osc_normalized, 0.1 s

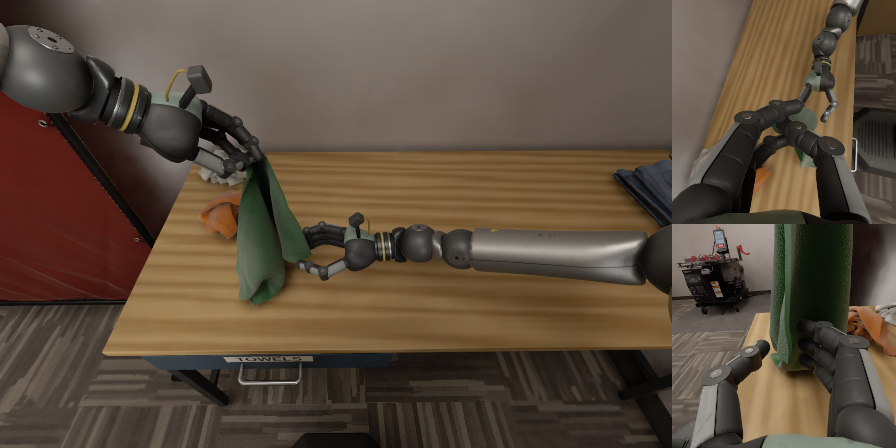R 495 65 934, 0 99 -15, 100 1 1, 32, tips 0 -26 145, 23 23 147, 0 24 146, -23 25 146. L 518 139 1161, 32 -66 -68, -94 -14 -32, 0, tips 0 0 142, 23 10 142, 0 -17 149, -23 4 142. Base. Head 0 49. Camera 133 1 1443, 66 0 -75, 0 -100 0

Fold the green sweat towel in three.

[0.000, 0.000, 0.000, 0.000, 0.000, 0.000, 0.61, 0.000, 0.009, 0.000, 0.000, -0.010, 0.000, 0.000, -0.007, 0.000, 0.000, -0.007, 0.000, 0.000, 0.000, 0.000, 0.000, 0.000, 0.000, 1.00, 0.000, 0.000, 0.000, 0.000, 0.000, 0.000, 0.000, 0.000, 0.000, 0.000, 0.000, 0.000, 0.000, 0.000, 0.000, 0.000, 0.000]
